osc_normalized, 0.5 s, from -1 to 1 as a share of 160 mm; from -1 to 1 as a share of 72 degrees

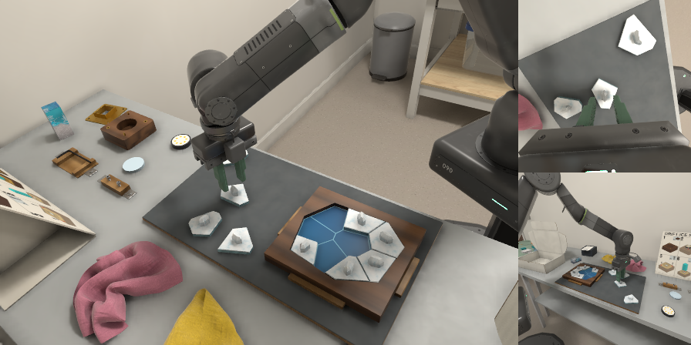R 614 -222 858, 0 0 -100, -99 -17 0, 32. Base. Camera 787 331 1386, -29 -68 -67, -88 47 -10

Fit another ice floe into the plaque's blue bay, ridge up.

[0.008, 0.001, -0.126, 0.000, 0.000, 0.000, 1.00, 0.000, 0.000, 0.000]
